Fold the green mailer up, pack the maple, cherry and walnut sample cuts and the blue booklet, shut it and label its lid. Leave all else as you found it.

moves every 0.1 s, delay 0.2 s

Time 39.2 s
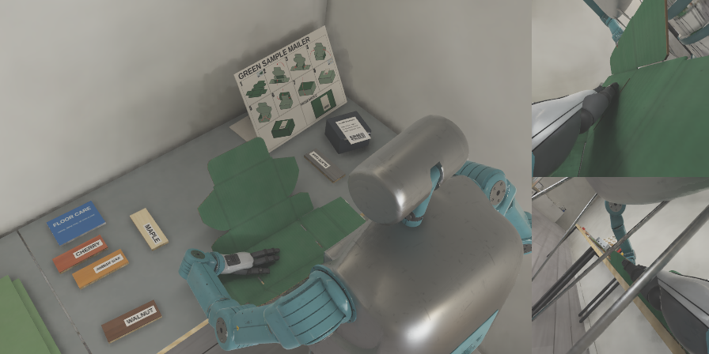C548 R555844450446584500416446499027t556604575i527643597m508648608e662781451 L489850464522594525411530466030t556396574i527356594m504346601e486786390

R483490527499500494500m494508491 Lt501502503m501507508
R482497529500501495500m493509490
R482505528500501496500m493507491 Lt502502502i500506507
R484511526499501497500m493503495 Lt502503503
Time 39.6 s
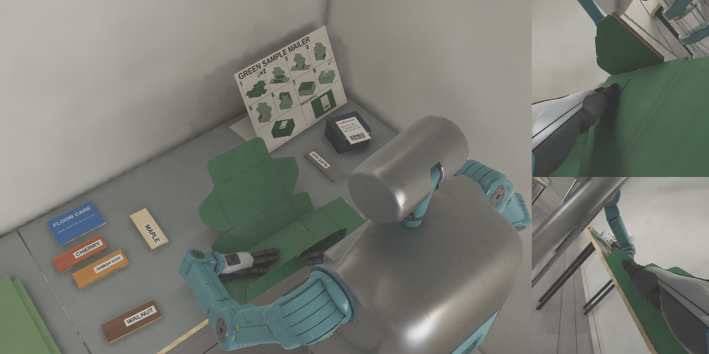C548 R549839460455589499411455497030t556604575i527643597m507653602e659779465 L489849464523594525411530466030t555396575i527356596m504347602e485786390

R489510518
R496504508m494499501 Lt502502502
R504497496m495498503 Li501506507
R510492487500501501500m496497504
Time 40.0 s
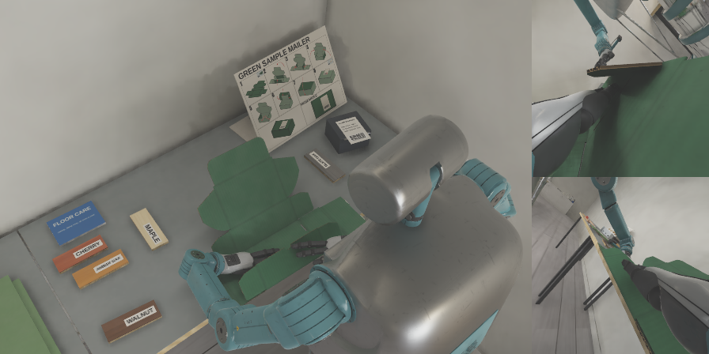C548 R544842468457590499410457497032t556604575i527643597m504659594e652779474 L489849464523594526411531466030t555396575i527356596m504347602e486786390

R513493482500501502500m498497504
R514496479499501503500m499497505 Li501507508
R513501479499501504500m500497504
R511505481499500504500m500497504 Lt503502501
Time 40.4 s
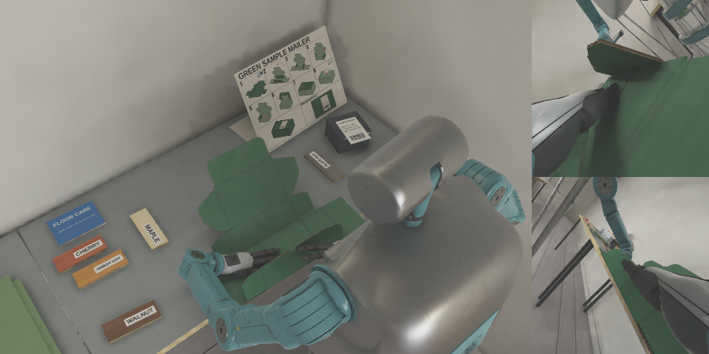C548 R549839462455589499411455498031t556604575i527643597m501657597e657779469 L489849464523594526411531466030t555396575i527356596m504347602e486786390

R508507486500500504500m501499501 Li500508508
R506507490500500503500m501498502
R505507492500501502500m501498502
R504507492500501502500m501498502 Li501507507
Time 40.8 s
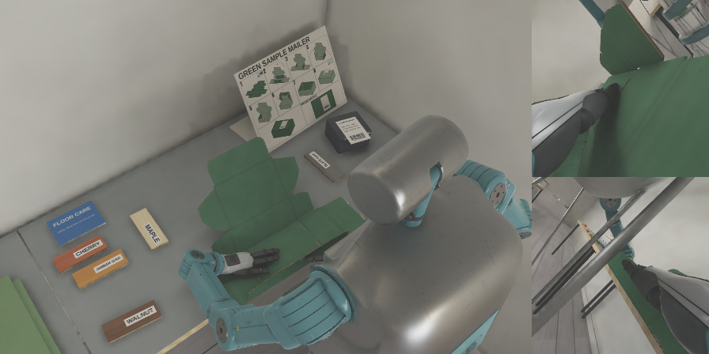C548 R553840454450586499414450498030t556604575i527643597m502654601e661779460 L489849464523594526411531466030t555396575i527356596m504347602e486786390

R506510492500501503500m501500500 Lt502501501m501506506
R510512492500500504500
R522507499502499502500m501501499 Li500508508
R534501509504498500500
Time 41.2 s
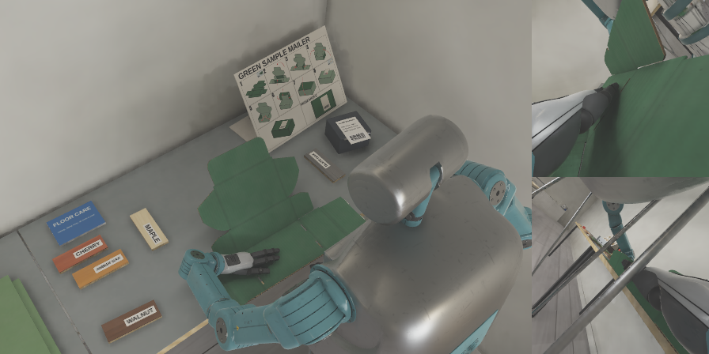C548 R555844451446584500416446499029t556604575i527643597m503653602e662780454 L489849464523594526411531466030t555396575i527356596m504347602e486786390

R544496516505497498500 Lt503502501
R547494519505496498500
R547493520505496498500 Li500508509
R545494520505497497500
